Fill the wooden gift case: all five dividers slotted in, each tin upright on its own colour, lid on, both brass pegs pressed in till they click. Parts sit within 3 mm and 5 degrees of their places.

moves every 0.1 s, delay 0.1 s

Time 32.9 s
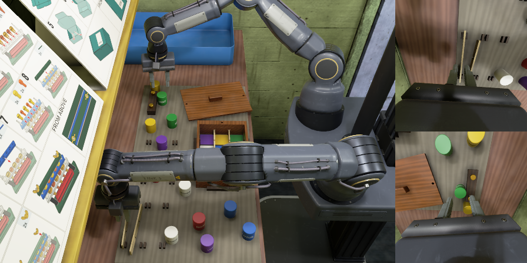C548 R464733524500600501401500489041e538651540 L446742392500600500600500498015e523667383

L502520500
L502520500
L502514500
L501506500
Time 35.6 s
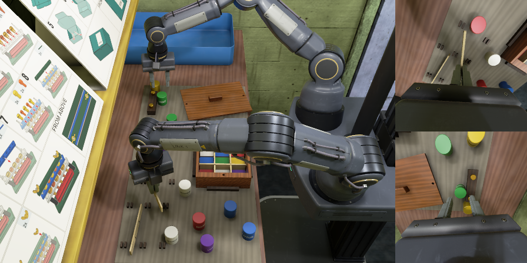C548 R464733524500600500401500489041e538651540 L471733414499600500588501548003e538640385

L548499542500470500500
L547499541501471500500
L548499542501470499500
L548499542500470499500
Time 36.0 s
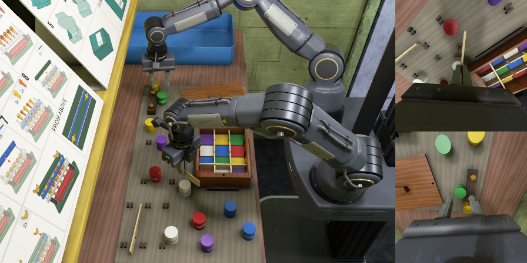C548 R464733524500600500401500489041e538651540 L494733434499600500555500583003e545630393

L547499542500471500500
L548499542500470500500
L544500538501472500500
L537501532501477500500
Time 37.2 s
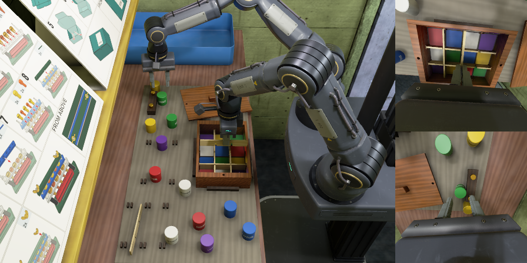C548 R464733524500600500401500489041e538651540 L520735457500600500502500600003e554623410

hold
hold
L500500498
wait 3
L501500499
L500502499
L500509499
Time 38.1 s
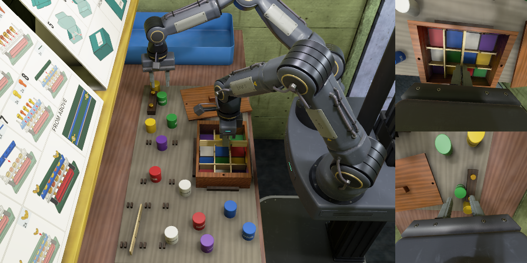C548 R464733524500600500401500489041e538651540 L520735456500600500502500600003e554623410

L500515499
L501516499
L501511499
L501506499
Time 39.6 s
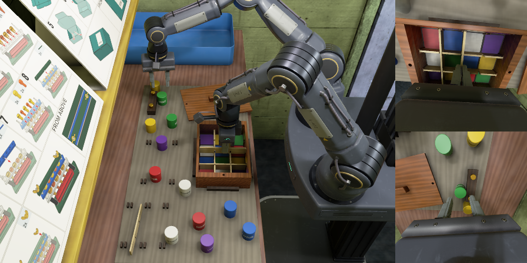C548 R464733524500600500401500489041e538651540 L520744457500600500503500600003e550626413

L501506499e494504500
L501512499e491507503
L502513499e491507505
L501510500e494506505
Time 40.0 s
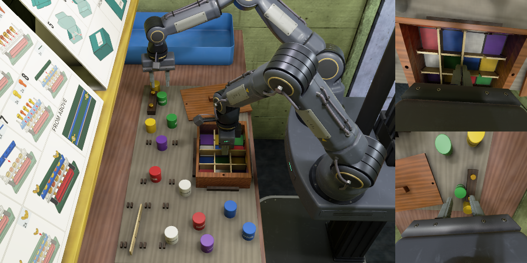C548 R464733524500600500401500489041e538651540 L520747456500600500503500600003e547628414

L501506500
hold
hold
L501500499500500500512
hold
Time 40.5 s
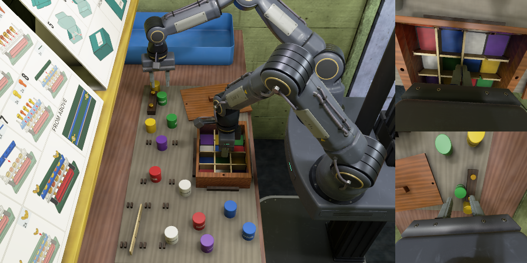C548 R464733524500600500401500489041e538651540 L520749457500600500503500600003e547629415

hold
hold
L501497500
L501491500
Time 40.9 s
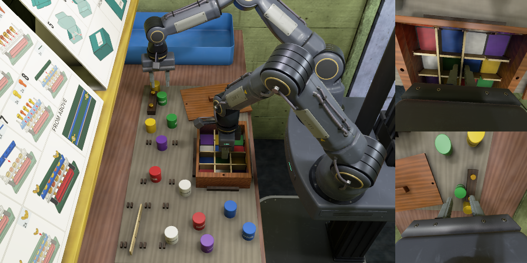C548 R464733524500600500401500489041e538651540 L520749456500600500503500600015e547629415

L500481499
L498470497500502500500
L491470489500507500500
L481479478500515500500
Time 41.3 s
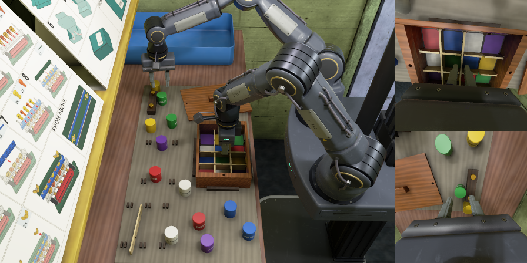C548 R464733524500600500401500489041e538651540 L519740456500600500505500600015e551625409

L471490466500522500500
L463496458500527500500
L459498455500529500500
L459499455500530500500
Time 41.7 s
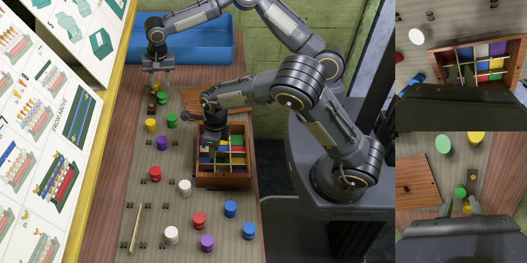C548 R464733524500600500401500489041e538651540 L503736439500600500541500591015e547628397

L460500455500531501500
L459500454500532501500
L459500454500531500500
L459499455500531500500
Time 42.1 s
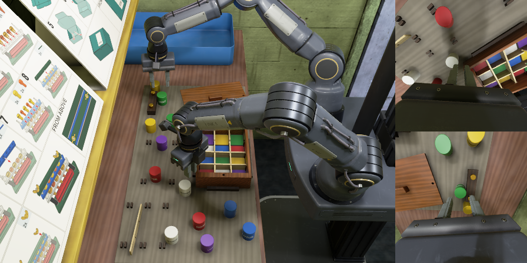C548 R464733524500600500401500489041e538651540 L488736423500600500573500568015e542636385

L460500456500531501500
L460499455499531501500
L460499455499530501500
L458499455500531501500
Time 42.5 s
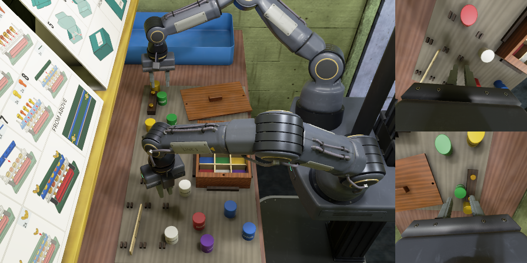C548 R464733524500600500401500489041e538651540 L470736405500600500595500531015e536646377

L463503459500529500500
L469507465500524500500
L480511477499516501500
L490513489499508501500
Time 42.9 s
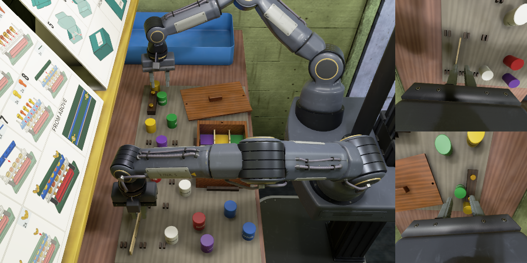C548 R464733524500600501401500489041e538651540 L455738389501600500600499494015e529659375

L497510497500503501500
L500505500
hold
hold
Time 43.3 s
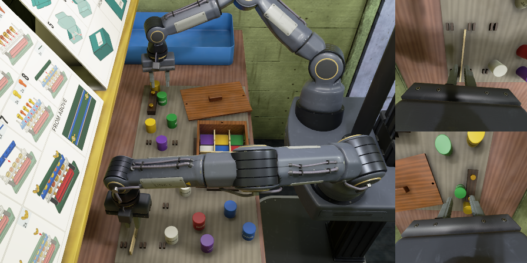C548 R464733524500600501401500489041e538651540 L453742387500600500599500489015e528661375

hold
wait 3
L501498501
hold
hold
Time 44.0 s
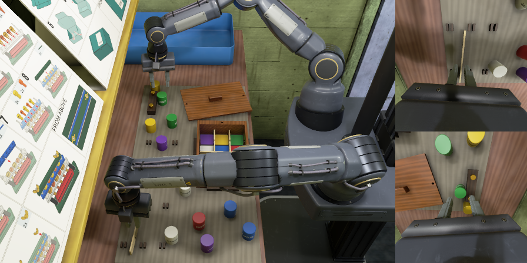C548 R464733524500600501401500489041e538651540 L453742388500600500599500489015e528661375

hold
L502502501
L503505501
L503513501
L502520500
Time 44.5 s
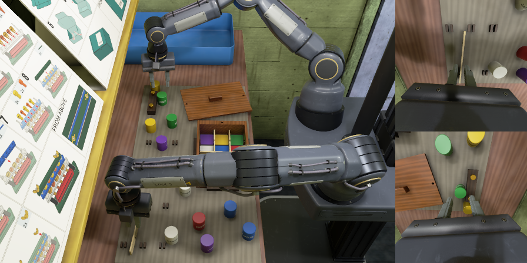C548 R464733524500600501401500489041e538651540 L454743388500600500599500489015e528661375

L502520500
L501514500
hold
L501502500
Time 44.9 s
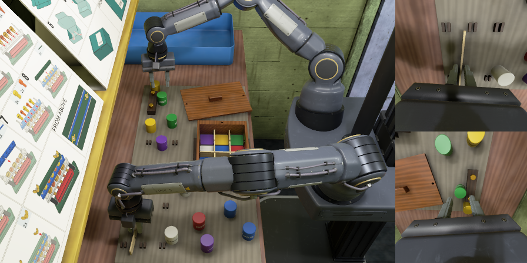C548 R464733524500600501401500489041e538651540 L454751388500600500599500489015e527664375

hold
hold
hold
L501499500500500500485
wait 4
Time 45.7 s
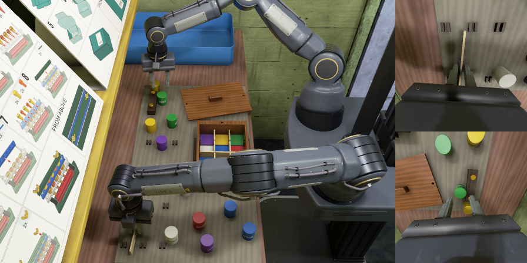C548 R464733524500600501401500489041e538651540 L454751388500600500599500489005e527664375

hold
R501504500 L501496500
R501513500 L501492500
R501519500 L501481501
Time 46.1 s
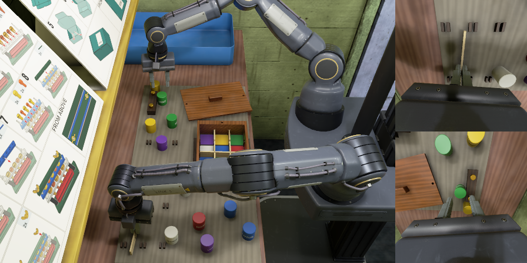C548 R464734524500600501401500489041e537652540 L454750388500600500599500489003e527664375

R501519500 L502467502500499500500
R502513500 L508461508500495500500e509480501
R502506500 L516465519500489500500e512475502
L525476531500483500500e514472505
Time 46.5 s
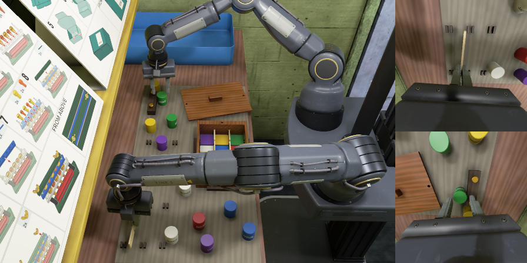C548 R464741524500600501401500489041e536655541 L456738390500600500600500494003e531655375

L533487541500477500500
L537496546500474499500
L538499547500473499500
L539500548500472500500
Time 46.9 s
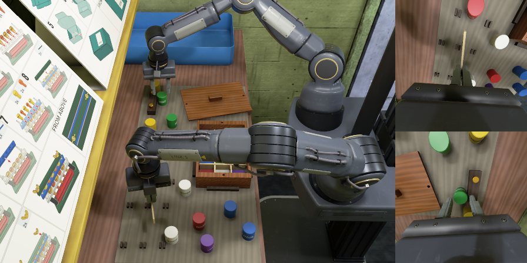C548 R464741524500600501401500489041e536655541 L469733407500600500596500527003e537643380

L539499548500472500500
L538499546501472500500
L538499547501472500500
L539499548500472500500
